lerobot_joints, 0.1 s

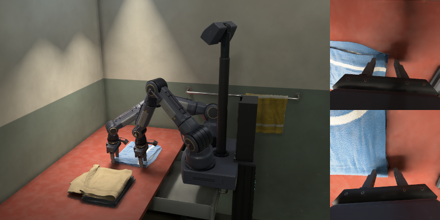R joints -21 81 -2 46 -31 64 37, 622 -4 855, 6 -18 -98, 1 98 -17, 50. L joints -35 60 -20 102 20 25 5, 434 4 855, 0 -18 -98, 0 98 -18, 53. Torso joints 583. Base. Camera -206 1636 1768, 28 -91 -32, -96 -29 -2
{"right_j1.pos": -20.9, "right_j2.pos": 81.2, "right_j3.pos": -1.6, "right_j4.pos": 45.8, "right_j5.pos": -31.1, "right_j6.pos": 64.5, "right_j7.pos": 36.8, "right_grip.pos": 46, "left_j1.pos": -34.7, "left_j2.pos": 59.6, "left_j3.pos": -20.2, "left_j4.pos": 102.3, "left_j5.pos": 19.7, "left_j6.pos": 25.0, "left_j7.pos": 5.1, "left_grip.pos": 48, "t1.pos": 583.2, "forward.pos": 0.0, "left.pos": 0.0, "turn_left.pos": 0.0}

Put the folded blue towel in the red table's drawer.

{"right_j1.pos": -20.4, "right_j2.pos": 83.1, "right_j3.pos": -1.8, "right_j4.pos": 44.9, "right_j5.pos": -31.1, "right_j6.pos": 63.3, "right_j7.pos": 36.8, "right_grip.pos": 46, "left_j1.pos": -33.3, "left_j2.pos": 61.9, "left_j3.pos": -19.1, "left_j4.pos": 101.8, "left_j5.pos": 20.0, "left_j6.pos": 22.9, "left_j7.pos": 4.5, "left_grip.pos": 48, "t1.pos": 583.3, "forward.pos": 0.1, "left.pos": 0.0, "turn_left.pos": 0.0}
